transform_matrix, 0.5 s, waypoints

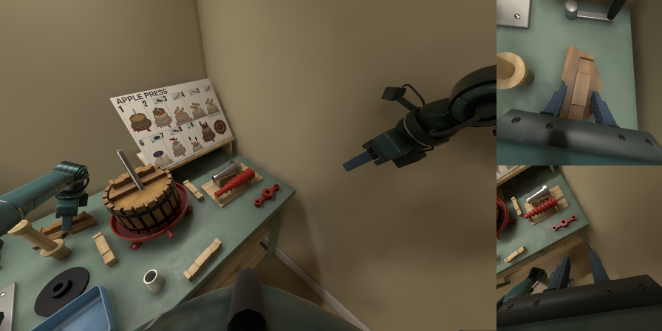R 427 -259 313, 43 24 -87, 49 -87 0, 35. L 442 640 35, -28 41 -87, 83 56 0, 46. Base. Head 0 40. Camera 115 0 562, 77 0 -64, 0 -100 0
right matrix: 0.760 0.488 0.430 0.427 0.423 -0.873 0.244 -0.259 0.494 -0.003 -0.869 0.313; gripper: 0.035
left matrix: -0.488 0.826 -0.281 0.442 0.714 0.564 0.415 0.640 0.501 0.002 -0.865 0.035; gripper: 0.046
base: 0.000 0.000 0.000
head: -0.001 0.690

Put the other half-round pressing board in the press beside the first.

left matrix: -0.492 0.826 -0.274 0.441 0.717 0.563 0.411 0.640 0.494 0.006 -0.869 0.035; gripper: 0.000
head: -0.004 0.690
